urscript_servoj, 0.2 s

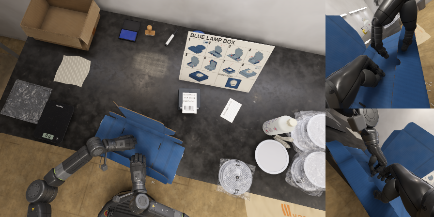R joints 62 27 -66 115 14 -73 57, 536 -5 55, 37 13 -92, 86 31 39, 38, tips 14 21 124, 21 74 126, 4 75 125, -13 75 122, -28 77 109. L joints 74 28 -67 73 95 -50 -38, 610 39 15, 9 -22 -97, -36 90 -24, 0, tips 14 -54 117, 23 -48 125, 4 -43 121, -13 -51 121, -28 -52 109. Torso joints 204. Base. Camera 601 -127 1113, 22 5 -97, 22 -98 0
servoj([1.0827, 0.4766, -1.1488, 2.0141, 0.2360, -1.2707, 0.9957]) # right
rq_move(154) # right
set_thumb([0.014, 0.021, 0.124]) # right
set_index([0.021, 0.074, 0.126]) # right
set_middle([0.004, 0.075, 0.125]) # right
set_ring([-0.013, 0.075, 0.122]) # right
set_little([-0.028, 0.077, 0.109]) # right
servoj([1.2917, 0.4889, -1.1721, 1.2678, 1.6659, -0.8781, -0.6629]) # left
rq_move(255) # left
set_thumb([0.014, -0.054, 0.117]) # left
set_index([0.023, -0.048, 0.125]) # left
set_middle([0.004, -0.043, 0.121]) # left
set_ring([-0.013, -0.051, 0.121]) # left
set_little([-0.028, -0.052, 0.109]) # left
set_torso([0.204])
set_base([0.000, 0.000, 0.0000])

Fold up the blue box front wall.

servoj([1.0756, 0.4775, -1.1495, 2.0145, 0.2195, -1.2676, 0.9999]) # right
rq_move(193) # right
set_thumb([0.014, 0.028, 0.123]) # right
set_index([0.021, 0.075, 0.125]) # right
servoj([1.2818, 0.4852, -1.1824, 1.2618, 1.6589, -0.8784, -0.6681]) # left
set_thumb([0.011, -0.044, 0.120]) # left
set_index([0.025, -0.052, 0.126]) # left
set_middle([0.003, -0.050, 0.125]) # left
set_base([0.000, 0.000, -0.0003])
